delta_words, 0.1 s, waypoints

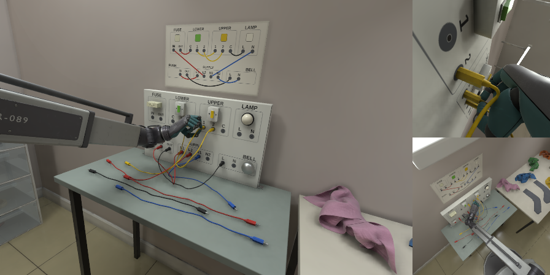R 4 199 764, 95 29 5, 30 -95 -7, 0, tips 16 39 102, 20 55 102, 7 33 70, -8 28 64, -17 31 56. Base. Camera 1191, 2 29 96, 100 -8 0

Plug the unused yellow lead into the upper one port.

R left 2 down 2 near 2 tipnear 1t501493502i499508502m500503513r499502510l500501509 B500500500
